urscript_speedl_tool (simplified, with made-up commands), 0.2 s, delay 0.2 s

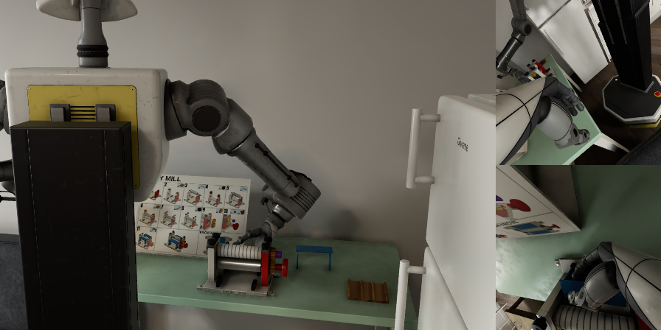R -29 625 1549, -84 14 -52, 6 98 17, 24, tips 15 30 134, 24 71 135, 7 70 135, -11 71 131. L -613 574 1435, 0 100 0, -95 0 31, 36, tips 14 -25 134, 26 -77 136, 6 -77 135, -11 -43 71. Base. Camera 707, 0 21 98, 100 -1 0

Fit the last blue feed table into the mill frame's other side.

right: speedl(in_tool([0.015, 0.005, -0.024, -0.01, 0.15, 0.03]), a=5)
right: rq_move(197)
right: set_thumb([0.000, 0.000, 0.000])
right: set_index([0.000, 0.000, 0.000])
right: set_middle([0.000, 0.000, 0.000])
right: set_ring([0.000, 0.000, 0.000])
left: speedl(in_tool([0.000, 0.000, 0.000, 0.00, 0.00, 0.00]), a=5)
left: rq_move(167)
left: set_thumb([0.000, 0.000, 0.000])
left: set_index([0.000, 0.000, 0.000])
left: set_middle([0.000, 0.000, 0.000])
left: set_ring([0.000, 0.000, 0.000])
set_base([0.000, 0.000, 0.00])
